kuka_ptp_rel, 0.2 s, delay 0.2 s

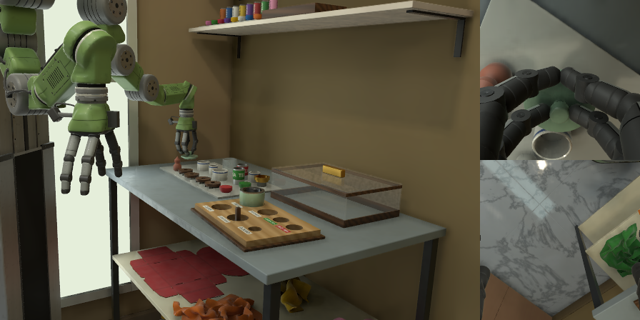R joints 36 -40 72 85 111 159 -15, 323 -371 210, 0 0 -100, 0 100 0, 126, tips 18 -74 147, 18 74 147, -18 74 147, -18 -74 147. L joints 74 18 28 47 143 112 -39, 218 685 78, 0 1 -100, 32 95 1, 0, tips 18 6 146, 18 -7 145, -18 -15 146, -18 15 146. Torso joints 842. Base. Camera 737 -1198 429, -15 97 -19, 99 16 3

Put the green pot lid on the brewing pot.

R: PTP_REL {A1 -0.08, A2 -0.14, A3 0.04, A4 0.13, A5 -0.05, A6 0.03, A7 0.04}
L: PTP_REL {A1 -4.56, A2 -6.61, A3 3.62, A4 5.35, A5 -2.27, A6 4.13, A7 2.17}
